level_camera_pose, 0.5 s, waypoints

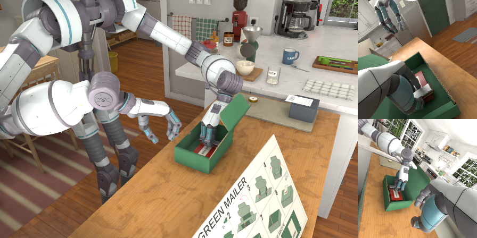R -65 522 748, 19 98 4, 94 -19 28, 30, tips 21 33 153, 30 83 154, 6 84 154. L 118 684 945, -1 100 -1, 52 2 85, 28, tips 21 -31 153, 29 -79 155, 6 -79 155. Base. Camera 725, -1 52 85, 100 2 0
R484631437519598504594481528030t500500500i500500500m500500500 L529671486499600499552502585028t500500500i500500500m500500500 B500500500

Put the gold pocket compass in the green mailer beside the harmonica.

L529670486499600499552502585039t500503500i500491500m500491500
